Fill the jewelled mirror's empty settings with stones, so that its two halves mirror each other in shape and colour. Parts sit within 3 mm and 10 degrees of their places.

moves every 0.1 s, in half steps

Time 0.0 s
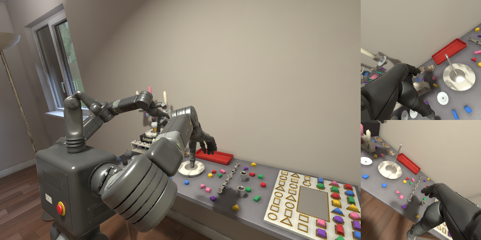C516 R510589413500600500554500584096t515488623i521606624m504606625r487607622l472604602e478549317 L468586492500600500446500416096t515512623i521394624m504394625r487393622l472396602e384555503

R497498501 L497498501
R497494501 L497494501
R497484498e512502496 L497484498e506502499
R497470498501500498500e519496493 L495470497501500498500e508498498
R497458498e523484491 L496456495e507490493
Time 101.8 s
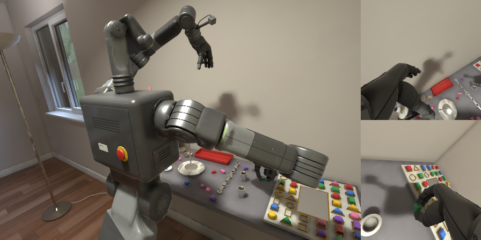C516 R588636437500600500600500502018t516531624i523565625m506564625r490541557l479540552e575571360 L528504476500600500443500418096t515512623i521394624m504394625r487393622l472396602e446486486

R619486502501490498500r500501499l500501499
R617486500501490498500
R616488499500490500500
R618488499500490500500r499501499l500501499
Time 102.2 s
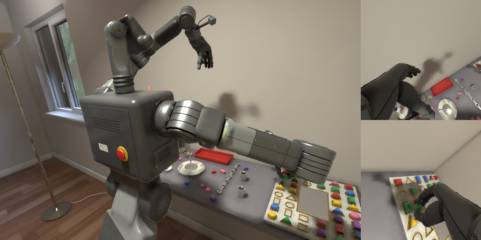C516 R612634437500600499600501509018t516531624i523565625m506564625r490541557l478541552e577566358 L528504476500600500443500418096t515512623i521394624m504394625r487393622l472396602e446486487

R616492502501490498500
R614498501501490498500
R592510501501490498500
R566524499e501504528
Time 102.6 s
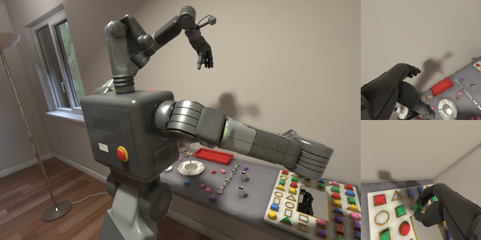C516 R633635437499600500599501515018t516531624i523565625m506564625r490542556l478542551e577566362 L528504476500600500443500418096t515512623i521394624m504394625r487393622l472396602e446486487

R534526501501496498500
hold
hold
hold
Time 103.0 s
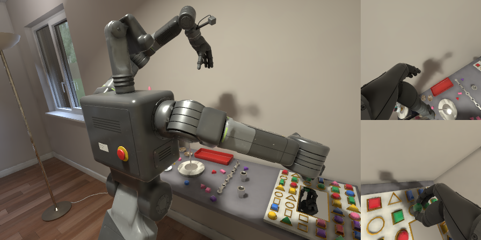C516 R636638437500600500599500516018t516531624i523565625m506564625r490542556l478542551e577566364 L528504476500600500443500418096t515512623i521394624m504394625r487393622l472396602e446486487

hold
R496510499498504499500
R497522498498508499500
R496528499
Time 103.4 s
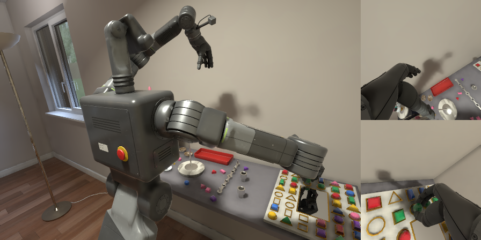C516 R636641437500600499599500513018t516531624i523565625m506564625r490542556l478542551e577568365 L528504476500600500443500418096t515512623i521394624m504394625r487393622l472396602e446486487

R497522498
R497510500
hold
hold
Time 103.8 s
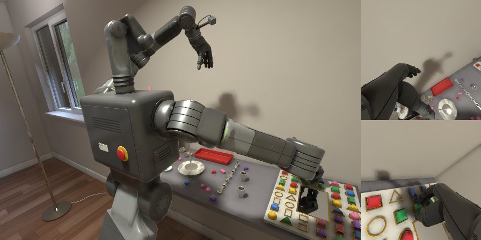C516 R636644437500600499599500513018t516531624i523565625m506564625r490542556l478542551e576569367 L528504476500600500443500418096t515512623i521394624m504394625r487393622l472396602e446486487

hold
R497498500t501509498i499495499m500495498r500501500
Rt500503499i500498499m500498499
Rt500499500i500501500m500501500r500499500
Rt500499500i500502500m500502500r500499500
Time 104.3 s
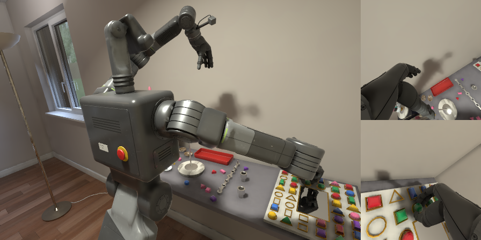C516 R636644437500600499599500513019t516530624i524565625m506564625r490543556l478542551e576569367 L528504476500600500443500418096t515512623i521394624m504394625r487393622l472396602e446486487

Rt500499500i500502500m500502500
Rt500498500i500503500m500503500
R498498499t500495499i500505500m500506500r500500501l500499501
R497494498t500495500i500503500m500506501r500498503
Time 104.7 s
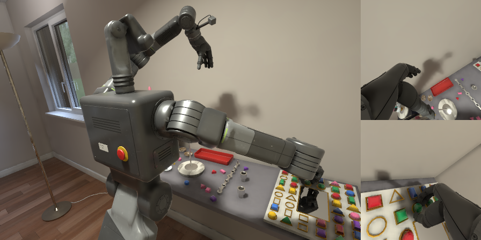C516 R636644437500600499599500513026t516527624i524569625m506567625r490542556l478542551e576569367 L528504476500600500443500418096t515512623i521394624m504394625r487393622l472396602e446486487

R494474498m500505501r500499506l501498505
R487452500500498500500m500501500r500499504l501499503
R466448502500492500500r500500503l501499506
R440462500500486500500m500499500r500500502
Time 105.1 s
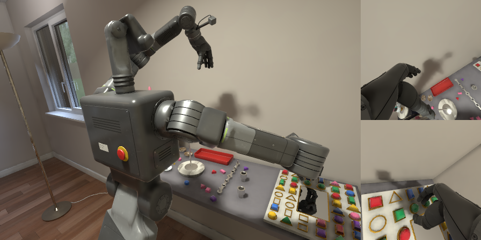C516 R633637437500600500599500515033t515523624i524571625m506571625r490540562l478540556e577566363 L528504476500600500443500418096t515512623i521394624m504394625r487393622l472396602e446486487

R410478500500480500500r500500502l500499504
R390486503500476500500r500500502
R379494504500474500500r500500502
R376496505502474501500r500500502e497490468
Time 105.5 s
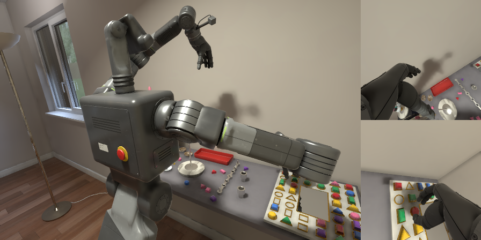C516 R614634437501600500596499529032t515523624i524571625m506571625r490540564l478539560e577564355 L528504476500600500443500418096t515512623i521394624m504394625r487393622l472396602e446486487

R378496503502474501500e499488474
R378496503499474502500e499494482
R378496503499474502500
R378496503499474502500
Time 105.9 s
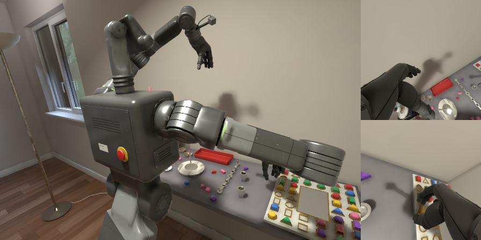C516 R591634438501600500589500546032t515523624i524571625m506571625r490540566l478539560e576564351 L528504476500600500443500418096t515512623i521394624m504394625r487393622l472396602e446486487

R378496503500474500500
R375496504500474500500
R379496504500474500500
R378498503500474503500
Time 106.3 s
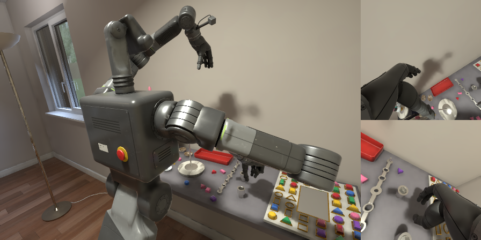C516 R570634439501600500581499558032t515523624i524571625m506571625r490540566l478539560e575568352 L528504476500600500443500418096t515512623i521394624m504394625r487393622l472396602e446486487

R378500503499474502500e492532524
R378502503500474500500e489538532
R379504504500474500500e486544539
R376508505500474500500e479552542
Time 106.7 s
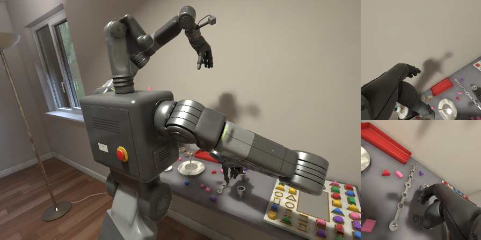C516 R544634439501600500568499573032t515523624i524571625m506571625r490540566l478539560e573575357 L528504476500600500443500418096t515512623i521394624m504394625r487393622l472396602e446486486

R379516504499474502500e472556544
R388524503500476500500e469556542
R413534502500480500500
R444536501500484500500
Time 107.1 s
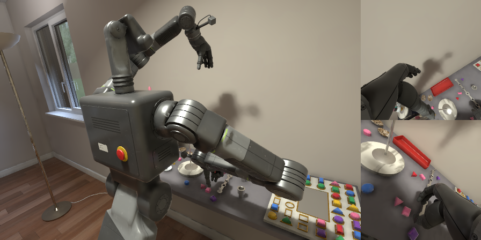C516 R523639440500600500556499583032t515523624i524571625m506571625r490540566l478539560e567586365 L527504476500600500443500418096t515512623i521394624m504394625r487393622l472396602e446486486

R473526500
hold
R497500500
R499498502
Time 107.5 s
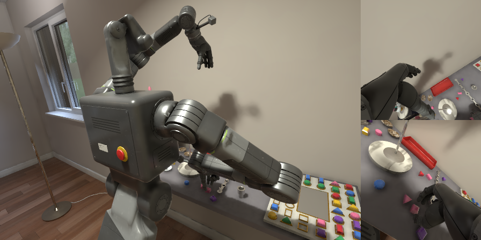C516 R519642440500600500552500585032t515523624i524571625m506571625r490540566l478539560e565588366 L528504476500600500443500418096t515512623i521394624m504394625r487393622l472396602e446486486

hold
hold
hold
R500500503
hold
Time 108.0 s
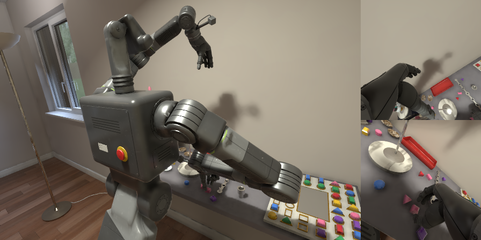C516 R519642440500600500552500585032t515523624i524571625m506571625r490540566l478539560e565588366 L528504476500600500443500418096t515512623i521394624m504394625r487393622l472396602e446486486

hold
hold
R497508500500498500500
R497518498
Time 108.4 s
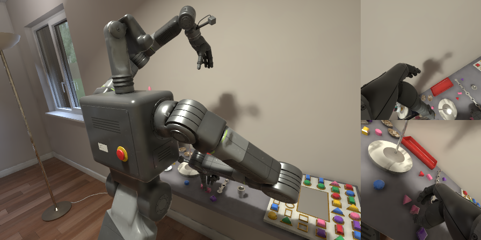C516 R520644440500600500552500586032t515523624i524571625m506571625r490540566l478539560e565588366 L528504476500600500443500418096t515512623i521394624m504394625r487393622l472396602e446486486

R497522498
R497518498
R497510500
R497504500
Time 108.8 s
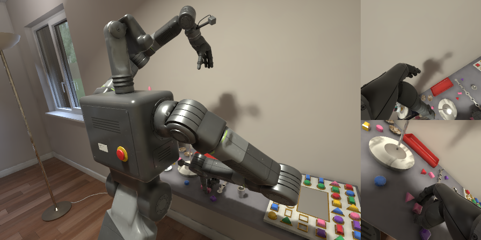C516 R520647440500600500552500586032t515523624i524571625m506571625r490540566l478539560e565589365 L528504476500600500443500418096t515512623i521394624m504394625r487393622l472396602e446486486

hold
hold
R497500500t500505500i500496500m500495500
R498502499
Rt499505500i500496500m500495500
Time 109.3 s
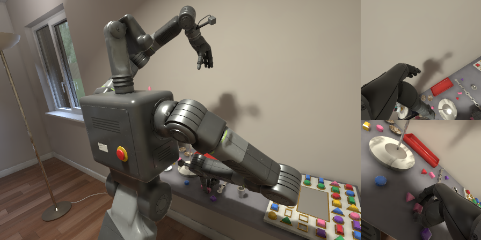C516 R520647440500600500552500586024t516527624i524567625m506566625r490540566l478539560e564589365 L528504476500600500443500418096t515512623i521394624m504394625r487393622l472396602e446486486

Rt499504500i500496500m500495500
R499498502t500504500i500496500m500495500
Rt500504500i500496500m500495500
Rt500501499i499500500m500499499
Rt501507498i500498499m500497498r500500499l501501499
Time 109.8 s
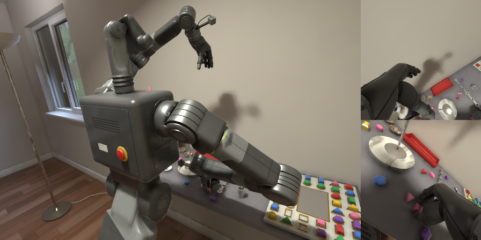C516 R520647440500600500552500586019t515529625i524564625m506563626r490540566l478539560e565589365 L528504476500600500443500418096t515512623i521394624m504394625r487393622l472396602e446486486

Rt501513496i499496498m500495497r500500497l501500497
R497494500t501515495i499494498m500493497l501500497
R500476500500498500500t501514496r500500497l501500497
R508454499500494500500r500500497l501501497
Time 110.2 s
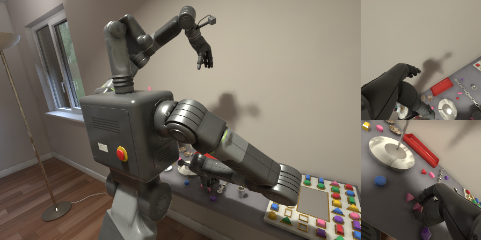C516 R520646440500600500551500586017t515531624i523564625m507563625r490540562l479539557e565589365 L528504476500600500443500418096t515512623i521394624m504394625r487393622l472396602e446486486

R531444498500484500500
R555446496500472500500r500500497l500500498
R578454493500462500500r500501497l500500498e554394441
R590462487500458500500
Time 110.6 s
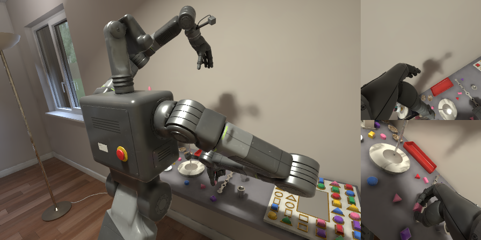C516 R527637440500600500540500592017t515531624i523564625m507563625r490540559l479540554e573575358 L527504476500600500443500418096t515512623i521394624m504394625r487393622l472396602e446486486

R593470480500458500500
R594476471500458500500r500501498l500501499
R590482460500458500500
R588486453500458500500
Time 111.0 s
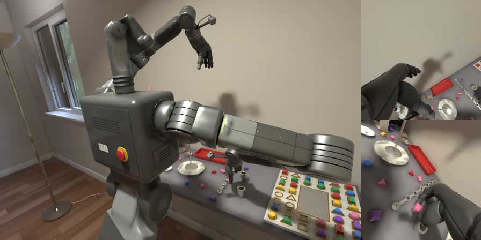C516 R548632434500600499509501600017t515531624i523564625m507563625r490541557l479541552e576556343 L528504476500600500443500418096t515512623i521394624m504394625r487393622l472396602e446486486

R576490452500462500500i500494499r499502499l500501499
R565494454502466501500
R558498453500468500500
R555498454500468500500
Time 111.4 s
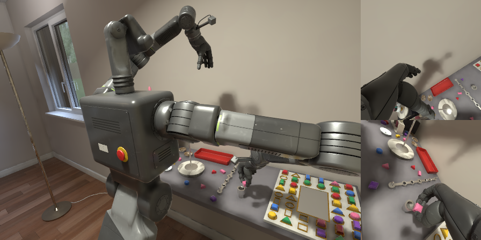C516 R562631424500600500485500599017t515531624i524564625m507563625r490543556l478542551e574545333 L528504476500600500443500418096t515512623i521394624m504394625r487393622l472396602e446486487

R552500454500470500500
R554500448500468500500
R562502441500464500500
R565502436500458500500
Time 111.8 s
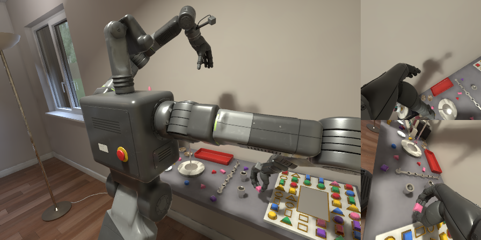C516 R573631414500600500465500594017t515531624i524564625m507563625r490543556l478542551e572542329 L527504476500600500443500418096t515512623i521394624m504394625r487393622l472396602e446486487

R570502433500456500500
R569502434500456500500
R572502434500456500500
R572506434500456500500
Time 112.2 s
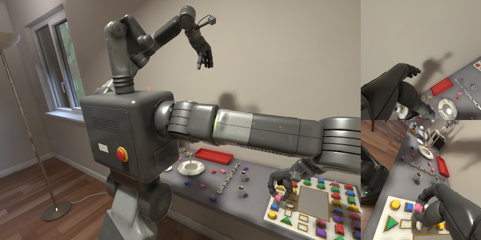C516 R586632403500600500443500582017t515531624i524564625m507563625r490543556l478542551e572542329 L528504476500600500443500418096t515512623i521394624m504394625r487393622l472396602e446486487

R574510435500458500500
R564518445500462500500e520520540
R547526460500468500500
R527526478498478499500
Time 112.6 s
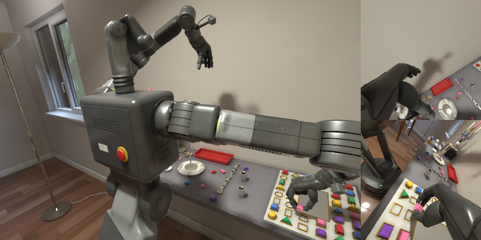C516 R599635391499600501423499564017t515531624i524564625m507563625r490543556l478542551e575546335 L528504476500600500443500418096t515512623i521394624m504394625r487393622l472396602e446486487

R510518490498488499500
hold
hold
hold
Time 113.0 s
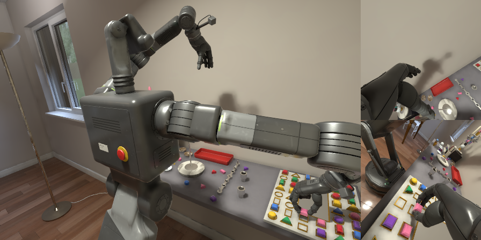C516 R602638389499600500418499557017t515531624i524564625m507563625r490543556l478542551e576547338 L528504476500600500443500418096t515512623i521394624m504394625r487393622l472396602e446486487

hold
R500510500498498499500
R500522500500496497500
R500526500500496497500
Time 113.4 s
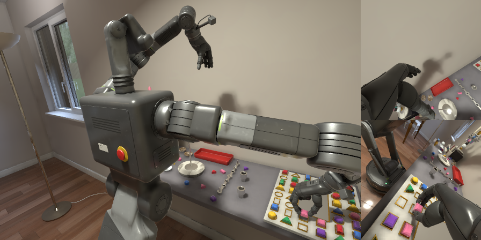C516 R602640389500600500418500557017t515531624i524564625m507563625r490543556l478542551e576548339 L528504476500600500443500418096t515512623i521394624m504394625r487393622l472396602e446486487

R499520502
R497510500
hold
hold
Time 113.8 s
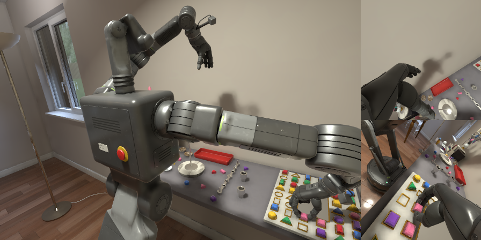C516 R602643389501600500417501556017t515531624i524564625m507563625r490543556l478542551e576550340 L528504476500600500443500418096t515512623i521394624m504394625r487393622l472396602e446486487

hold
hold
R497500500t500506498i500497499m500497499
Rt500499500i500499500m500499500
Ri500501500m500501500
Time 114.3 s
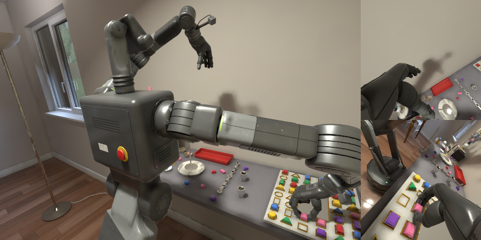C516 R602644389501600500417501556018t515530624i524564625m507562625r490543556l478542551e576550340 L528504476500600500443500418096t515512623i521394624m504394625r487393622l472396602e446486487

Rt500499500i500502500m500502500
R500500500t500499500i500503500m500503500
Rt500498500i500503500m500504500
Rt500495500i500505500m500508501r500499504l501498502
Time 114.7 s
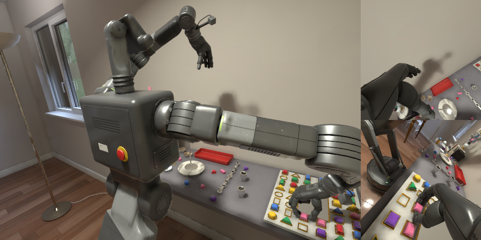C516 R602644389501600500417501556022t515528624i524566625m507564624r490543556l478542551e576550340 L528504476500600500443500418096t515512623i521394624m504394625r487393622l472396602e446486487

R497494500t500495500m500509501l501497503
R494474501r500498507l500498505
R488452506502502501500m500501500
R471450518502506501500r500501503l501500503
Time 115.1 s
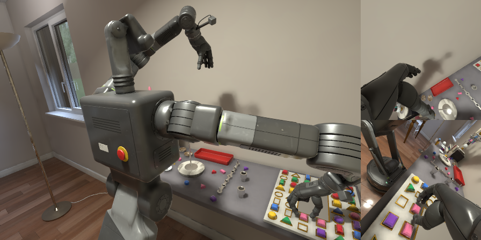C516 R602640389501600500417500556033t515523624i524570625m507573625r490541563l478539556e576548338 L528504476500600500443500418096t515512623i521394624m504394625r487393622l472396602e446486487

R448462533499510502500r500500502l501500502
R423478550500514500500r500500502
R407488560500518500500r500499502l500500502
R397494568500520500500
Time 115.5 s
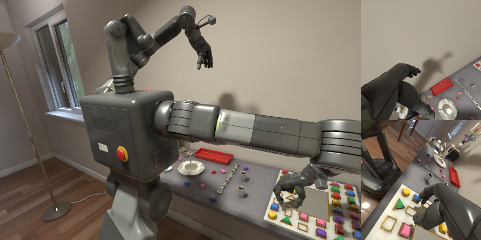C516 R589635398500600500422500563033t515523624i524571625m507572625r490541565l479539558e574544333 L527504476500600500443500418096t515512623i521394624m504394625r487393622l472396602e446486487

R396494569500520500500
R394494568502518501500
R395494566502518501500
R394496568502520501500
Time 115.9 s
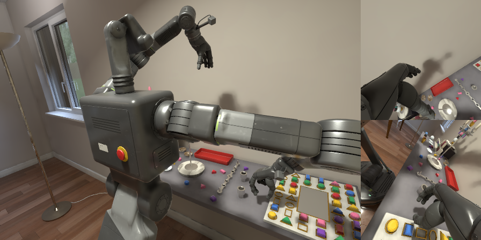C516 R569634411500600500431500572033t515523624i524571625m507572625r490540566l478539559e574545333 L527504476500600500443500418096t515512623i521394624m504394625r487393622l472396602e446486487

R396496569500520500500e514510531
R396496569500520500500
R397496568500520500500
R394498568499520502500
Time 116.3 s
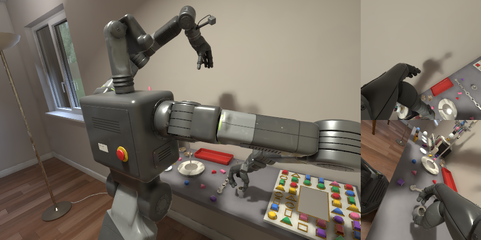C516 R549634424501600500441501581033t515523624i524571625m507572625r490540566l478539559e577548340 L527504476500600500443500418096t515512623i521394624m504394625r487393622l472396602e446486487

R394500568499520502500
R397502568500520500500
R395508566502522501500
R400514567503522500500
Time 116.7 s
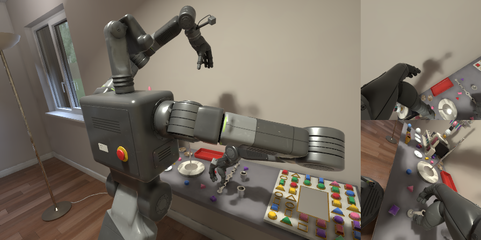C516 R529635437500600499452501588033t515523624i524571625m507572625r490540566l478539559e579558355 L528504476500600500443500418096t515512623i521394624m504394625r487393622l472396602e446486487

R405522564503520500500
R427530548501518498500
R452536531500514500500
R476526515
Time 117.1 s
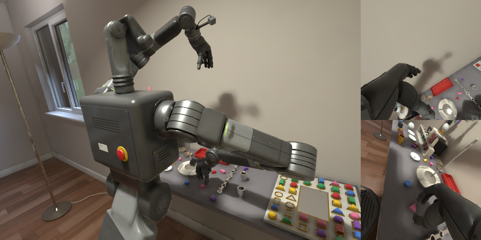C516 R515640447500600500462500592033t515523624i524571625m507572625r490540566l478539559e574574368 L527504477500600500443500418096t515512623i521394624m504394625r487393622l472396602e446486486

R491512506
hold
hold
hold
